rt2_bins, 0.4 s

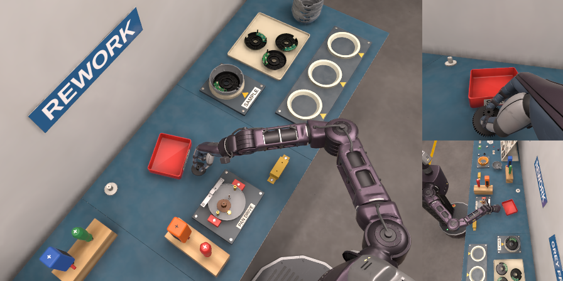R 599 -85 68, 1 62 -79, 100 -2 0, 4, tips 13 27 104, 13 49 105, 6 38 54, -8 35 48, -18 35 44. Base. Camera 254 181 1177, 31 -30 -91, -76 -65 -4

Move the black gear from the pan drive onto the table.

0 128 128 96 128 128 128 255 128 128 128 128 128 128 128 128 128 128 128 128 128 128 128 128 128 128
